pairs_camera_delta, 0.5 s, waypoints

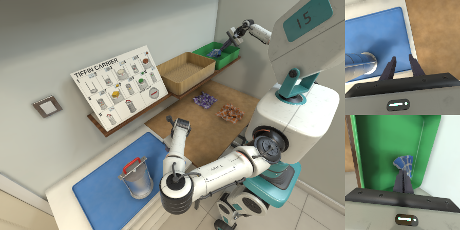R 402 -537 1284, -40 26 88, -57 -82 -1, 3. L -8 181 894, -18 51 84, 75 -48 45, 46. Base. Camera 900, -5 -73 -69

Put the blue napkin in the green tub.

R: position x=+20 y=+34 z=+6 rotation rx=-6.5 ry=+4.3 rz=-5.1 grip=+1
